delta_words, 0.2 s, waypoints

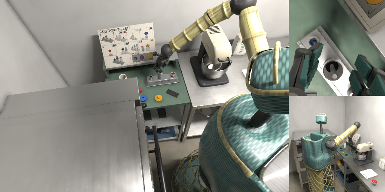R 33 1050 974, -23 94 25, 73 0 69, 59. Base. Camera 1213, -6 83 56, 100 8 0

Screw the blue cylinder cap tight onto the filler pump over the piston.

R up 37 near 2 ccw 1 open 24 B500500500
